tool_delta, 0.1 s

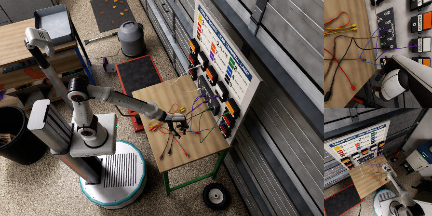R 48 1381 664, 33 77 -54, 79 8 60, 8, tips 21 45 177, 22 88 178, 9 62 106, -14 57 94, -31 55 85. Base. Camera 1564, -5 85 53, 100 5 0

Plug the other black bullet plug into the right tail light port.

R510484507514499513499t500499500i500500500m500500500r500500500l500500500
